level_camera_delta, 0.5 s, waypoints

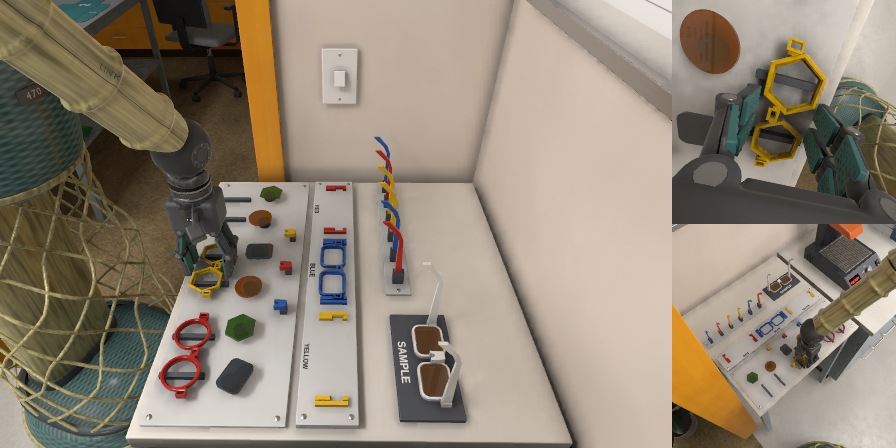R -226 566 582, 0 100 1, -100 0 5, 59. Base. Camera 592, 0 64 77, 100 0 0

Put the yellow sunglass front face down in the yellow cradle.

R502490498500500500487 B500500500
